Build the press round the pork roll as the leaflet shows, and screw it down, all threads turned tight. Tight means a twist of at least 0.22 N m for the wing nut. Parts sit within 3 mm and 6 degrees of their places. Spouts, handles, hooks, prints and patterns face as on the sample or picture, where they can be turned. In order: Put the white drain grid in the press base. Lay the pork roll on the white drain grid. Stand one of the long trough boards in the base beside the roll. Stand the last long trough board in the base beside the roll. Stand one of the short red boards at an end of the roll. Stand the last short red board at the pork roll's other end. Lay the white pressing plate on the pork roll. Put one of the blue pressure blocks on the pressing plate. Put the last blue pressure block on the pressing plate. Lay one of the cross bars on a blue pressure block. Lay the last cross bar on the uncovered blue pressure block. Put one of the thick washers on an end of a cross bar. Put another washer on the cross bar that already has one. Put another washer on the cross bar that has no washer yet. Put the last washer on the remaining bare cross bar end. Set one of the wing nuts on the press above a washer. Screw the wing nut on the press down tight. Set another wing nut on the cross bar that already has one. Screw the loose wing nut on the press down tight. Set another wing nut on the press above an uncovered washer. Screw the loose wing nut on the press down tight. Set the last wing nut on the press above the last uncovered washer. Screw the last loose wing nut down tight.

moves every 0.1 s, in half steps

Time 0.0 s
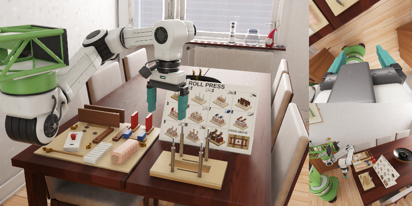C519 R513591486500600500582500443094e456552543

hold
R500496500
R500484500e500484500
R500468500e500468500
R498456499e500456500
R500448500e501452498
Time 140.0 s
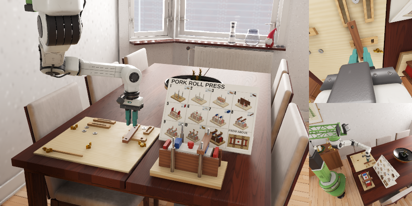C519 R480652608500600500595500468015e402576586

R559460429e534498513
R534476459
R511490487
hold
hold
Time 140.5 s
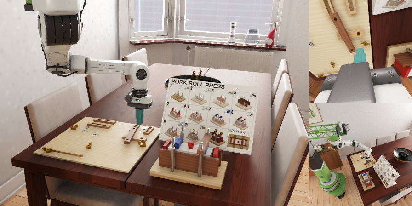C519 R487647598499600500595501468000e406576588

R492500510500496500540
R481500521500492500540
R466500539500486500540
R456504551500482500540
R457516549501482498539
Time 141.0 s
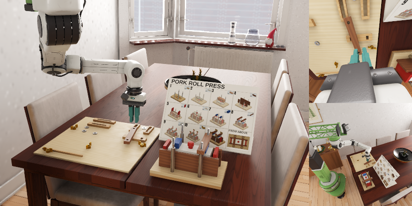C519 R480648607500600500598500479018e402575586

R467530538501486498500
R482536522500492500500e496508492
R493534508
R498520499
hold
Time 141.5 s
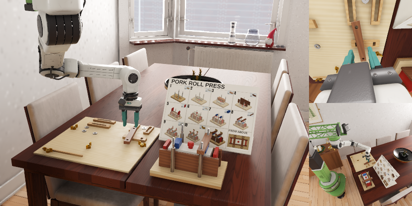C519 R476655611500600500599500484044e400578584

hold
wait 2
R500510500
R500526500
R500542500
R500552500
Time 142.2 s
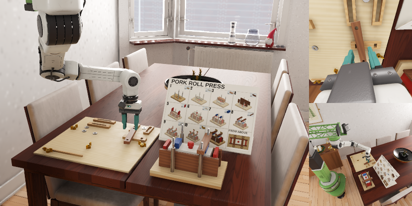C519 R476660611500600500599500484044e401580583

R500548500502500501500
R500534500
R500516500
hold
hold
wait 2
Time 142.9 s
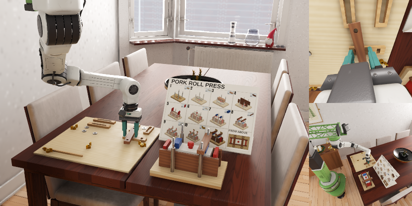C519 R476667611500600501599500484044e403584581

hold
R501500498500500500460
R501500498500500500460
R500500500500500500460
hold
R500498500500500500466
hold
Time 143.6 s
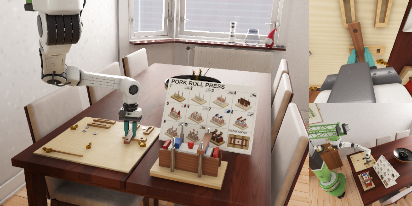C519 R476667611500600501599500484025e403584581

R500496500
R500486500
R503472497e494484511
R511454485
R524444470500502500500
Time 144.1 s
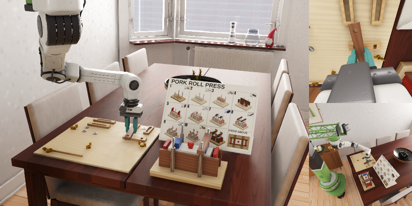C519 R478660609500600501599500484025e402581583

R539440450500504500500
R553444435498506499500
R560450427e536492518
R560452425500506500500
R561452423500506500500
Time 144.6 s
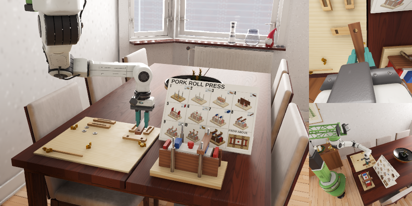C519 R492646591500600501598500479025e409579587

R561452423500506500500
R560452425500506500500
R560452425500506500500e569494514
R561452423498506499500e575492514
R561452423500506500500e581492510
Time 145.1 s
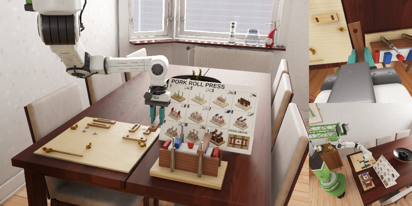C519 R508634571500600500597500474025e426578590

R560452425500506500500e585494504
R560452425500506500500e589492499
R558458426e589486499
R554464431500504500500e587466505
R546480443500504500500e573468503
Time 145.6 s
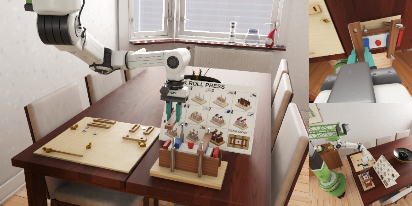C519 R523623552500600501595501470025e449574591

R534498459498504499500e551488493
R518516476
R507524492
R501518498
hold
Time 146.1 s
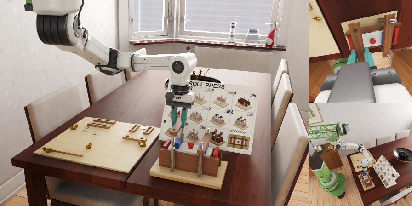C519 R527627548500600500595500469025e456574589

hold
R500500500
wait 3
R498512499
R498524499
R498532499
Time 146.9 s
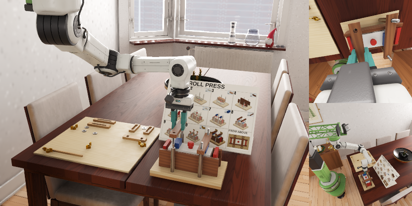C519 R527629548500600500595500468025e455575589

R500536500
R500542500
R500544500e496514492
R501536498
R501522498
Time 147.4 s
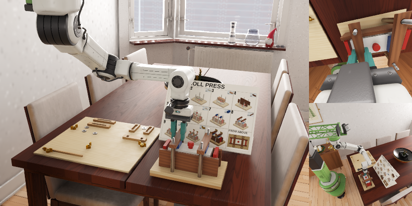C519 R527640548500600500595500468025e454580587

hold
hold
hold
R500502500500500500513
hold
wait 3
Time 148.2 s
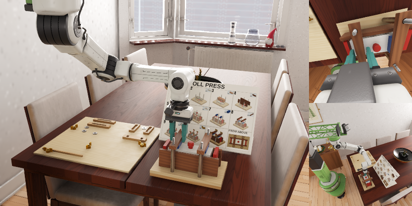C519 R527641548500600500595500468038e454580586

hold
R500490500
R500476500
R499454502
R497434501
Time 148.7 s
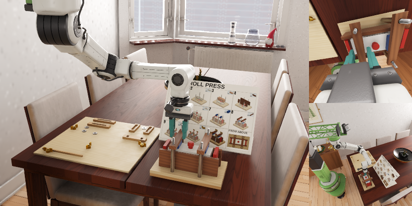C519 R527638548500600500595500468038e454579587

R486432510e496468520
R467448525e471470524
R446472543e438482524
R426496558e407492520
R415512567e389496512
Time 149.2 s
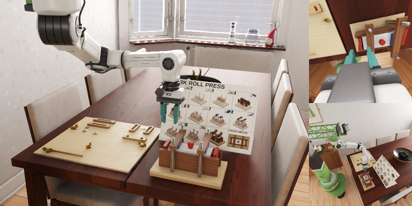C519 R516626556500600500595500468038e442573593

R412522570e382496506
R412526570e385494498
R412526570e389492491
R412524570e393490486
R413526568e397488481
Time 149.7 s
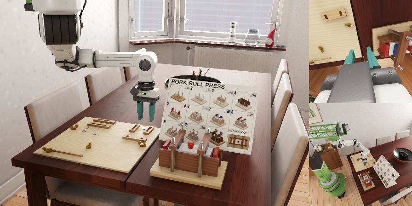C519 R493632575500600500595500468038e412571592

R413526568e405486475
R414526571e410482473
R414526571e415482470
R413526568e424484469
R413526568e433486468
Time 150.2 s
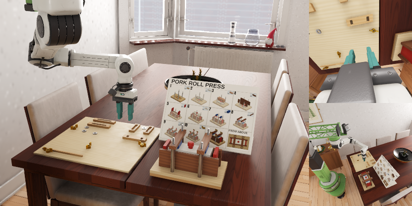C519 R470639593500600500595500468038e389567584

R412526570e441486468
R412526570e449488469
R413526568e457490471
R415526569e464494474
R415528569e471496478
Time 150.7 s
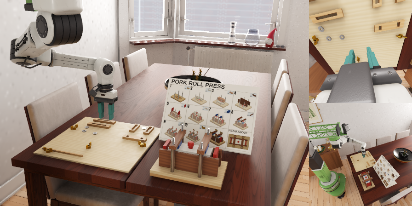C519 R447646612500600500595500468038e376564576

R423532563
R437540551
R458544533
R481542515
R494530504
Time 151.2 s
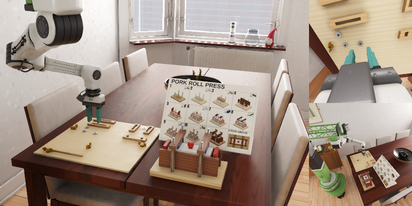C519 R432657623500600500595500468038e374568573

R500514500
hold
hold
hold
hold
R500512500
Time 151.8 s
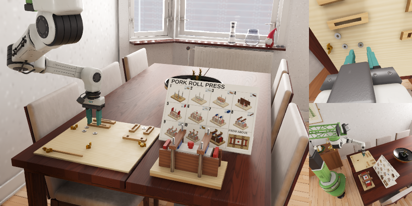C519 R432659623500600500595500468038e374569573

R500526500
R503542499e514518502
R503552499
R500548500
R500534500
